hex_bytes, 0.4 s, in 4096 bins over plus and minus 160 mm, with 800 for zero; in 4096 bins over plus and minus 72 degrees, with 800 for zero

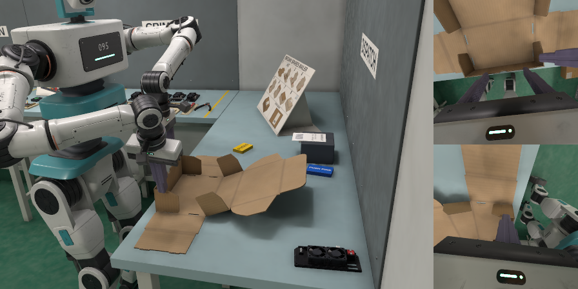R -171 479 879, -1 93 36, -96 -11 25, 0. L -177 476 992, 0 100 0, -23 0 -97, 100. Base. Camera 564, -2 38 92, 100 5 0

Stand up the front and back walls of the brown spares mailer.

72B6625BE7D87FD807AFF80080080080080080037E800800800
